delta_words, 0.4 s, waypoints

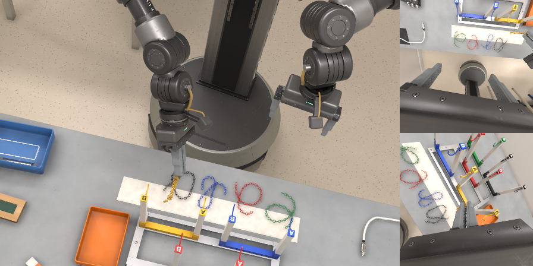R 83 1219 594, 16 78 -61, -43 -50 -75, 4. L 332 1053 646, 0 100 0, -94 0 33, 110. Camera 1422, 9 86 49, 99 -11 0

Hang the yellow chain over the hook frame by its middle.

R right 80 up 1 near 25 tipnear 6 ccw 11 tipleft 12 close 4 L down 1 near 1
